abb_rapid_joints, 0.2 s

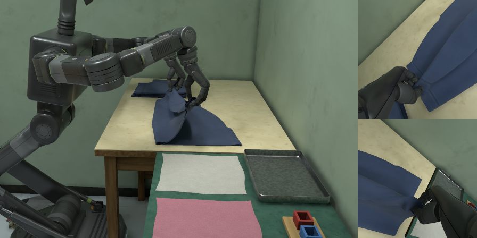R joints 108 47 -82 92 -96 92 -135, 539 -232 158, -34 0 -94, 94 0 -34, 0, tips 18 48 120, 16 62 126, 4 56 125, -13 51 122, -27 53 109. L joints 88 49 -69 116 74 -98 63, 452 185 82, -35 0 -94, -94 0 35, 0, tips 25 -48 121, 23 -63 127, 5 -49 123, -12 -50 122, -28 -52 109. Torso joints 190. Base. Camera 530 -1546 559, -2 94 -34, 100 3 2
T_ROB_R: MoveAbsJ [107.9,46.7,-82.4,92.5,-95.6,91.8,-134.5], vmax, fine, tool0;
T_ROB_R: g_MoveTo 0.0;
T_ROB_R: Set_thumb [17.8,47.6,120.1];
T_ROB_R: Set_index [15.7,62.1,125.9];
T_ROB_R: Set_middle [3.8,56.1,125.3];
T_ROB_R: Set_ring [-12.7,50.9,122.0];
T_ROB_R: Set_little [-27.4,53.5,109.2];
T_ROB_L: MoveAbsJ [87.9,48.6,-68.7,115.6,74.0,-97.8,62.6], vmax, fine, tool0;
T_ROB_L: g_MoveTo 0.0;
T_ROB_L: Set_thumb [24.6,-47.5,120.6];
T_ROB_L: Set_index [22.7,-62.6,127.0];
T_ROB_L: Set_middle [5.0,-49.3,123.0];
T_ROB_L: Set_ring [-12.3,-50.0,122.0];
T_ROB_L: Set_little [-28.1,-51.7,109.0];
Set_torso [190.1];
Set_base [0.0,0.0,0.0];

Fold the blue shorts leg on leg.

T_ROB_R: MoveAbsJ [105.6,43.1,-83.4,85.5,-97.1,89.6,-137.9], vmax, fine, tool0;
T_ROB_R: Set_thumb [19.8,69.3,108.3];
T_ROB_R: Set_index [19.3,38.5,116.3];
T_ROB_R: Set_middle [4.4,47.0,120.4];
T_ROB_R: Set_ring [-12.7,51.3,122.0];
T_ROB_R: Set_little [-27.3,53.4,109.2];
T_ROB_L: MoveAbsJ [87.3,47.6,-69.3,112.3,73.3,-96.9,60.5], vmax, fine, tool0;
T_ROB_L: Set_thumb [20.7,-71.4,106.6];
T_ROB_L: Set_index [19.8,-36.9,116.5];
T_ROB_L: Set_middle [4.8,-44.8,120.5];
T_ROB_L: Set_ring [-12.3,-49.9,122.0];
T_ROB_L: Set_little [-28.0,-51.6,109.0];
Set_base [0.2,0.1,0.0];
